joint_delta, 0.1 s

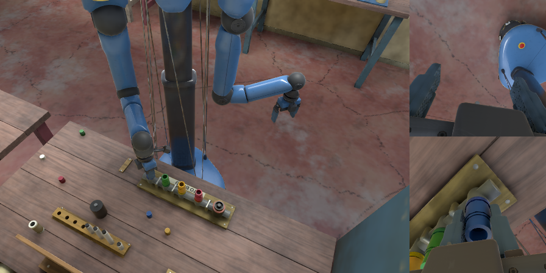R joints -16 -11 114 0 -103 78, 354 -138 89, 0 0 -100, -89 -46 0, 33. L joints 85 -9 122 0 -113 -70, 106 500 142, 0 0 -100, 26 -97 0, 94. Torso joints 835. Base. Camera 981 23 1135, -61 7 -79, 7 100 3

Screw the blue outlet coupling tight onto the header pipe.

R500501498500501751467 L499500500500500501500 B500500500
